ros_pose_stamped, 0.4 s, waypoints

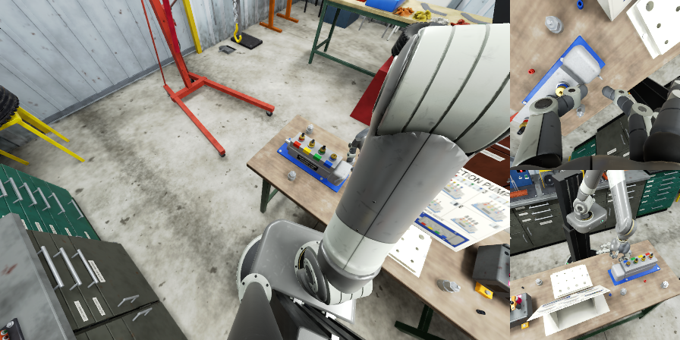R 495 -75 209, -5 -2 -100, -92 -39 5, 25, tips 0 -25 176, 30 125 156, 0 23 178, -30 123 159. Base. Camera 1 180 820, 46 17 -87, 35 -94 0
pose: {position: {x: 0.4950, y: -0.0746, z: 0.2095}, orientation: {x: 0.835, y: -0.550, z: -0.015, w: 0.020}}
gripper: {position: 0.0251}
thumb: {thumb_x: 0.0000, thumb_y: -0.0253, thumb_z: 0.1758}
index: {index_x: 0.0303, index_y: 0.1253, index_z: 0.1563}
middle: {middle_x: 0.0000, middle_y: 0.0231, middle_z: 0.1780}
ring: {ring_x: -0.0303, ring_y: 0.1227, ring_z: 0.1589}
base: {forward: 0.0000, left: 0.0000, turn_left: 0.000}

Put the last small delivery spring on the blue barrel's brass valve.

pose: {position: {x: 0.4126, y: -0.1999, z: 0.1877}, orientation: {x: 0.791, y: -0.612, z: -0.018, w: 0.023}}
gripper: {position: 0.0253}
thumb: {thumb_x: 0.0000, thumb_y: -0.0254, thumb_z: 0.1758}
index: {index_x: 0.0303, index_y: 0.1243, index_z: 0.1564}
middle: {middle_x: 0.0000, middle_y: 0.0232, middle_z: 0.1780}
ring: {ring_x: -0.0303, ring_y: 0.1252, ring_z: 0.1565}
